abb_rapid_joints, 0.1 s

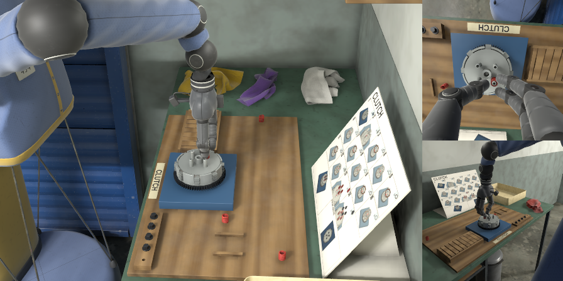R joints 121 28 -116 116 -69 19 76, 670 -81 924, 1 0 -100, -18 98 0, 11, tips 0 -18 177, 15 16 178, -15 16 178. Torso joints 556. Base. Camera 1049 -1318 1805, -23 80 -56, 96 26 -3
MoveAbsJ [121.4,27.5,-116.0,116.4,-68.6,19.3,75.8], vmax, fine, tool0;
g_MoveTo 11.3;
Set_thumb [0.0,-17.9,177.0];
Set_index [15.2,16.0,178.2];
Set_middle [-15.2,15.8,178.0];
Set_torso [555.6];
Set_base [0.0,0.0,0.0];

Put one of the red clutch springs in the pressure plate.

MoveAbsJ [123.1,27.9,-116.2,116.1,-68.8,21.0,74.9], vmax, fine, tool0;
g_MoveTo 13.0;
Set_thumb [0.0,-19.4,177.0];
Set_index [15.2,18.0,178.2];
Set_middle [-15.2,18.3,178.0];
Set_base [0.0,-0.1,0.0];
